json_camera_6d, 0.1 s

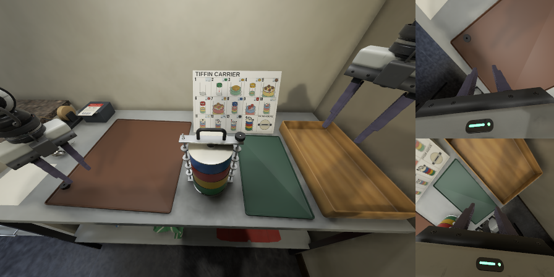R 339 -23 346, 0 71 71, 60 57 -56, 60. L -416 108 439, 1 71 70, 50 -61 61, 44. Base. Head 0 45. Camera 502, 0 -71 -71
{"right": {"position": [0.339, -0.023, 0.346], "rotation": [0.799, -0.425, 0.426, 0.602, 0.566, -0.564], "gripper": 0.060}, "left": {"position": [-0.416, 0.108, 0.439], "rotation": [-0.868, -0.346, 0.357, 0.497, -0.612, 0.615], "gripper": 0.044}, "base": [0.000, 0.000, 0.000], "head": [-0.001, 0.786]}

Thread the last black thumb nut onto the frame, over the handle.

{"right": {"position": [0.339, -0.023, 0.346], "rotation": [0.799, -0.425, 0.426, 0.602, 0.565, -0.565], "gripper": 0.060}, "left": {"position": [-0.463, 0.124, 0.458], "rotation": [-0.947, -0.228, 0.228, 0.323, -0.673, 0.666], "gripper": 0.044}, "base": [0.000, 0.000, 0.000], "head": [-0.001, 0.785]}
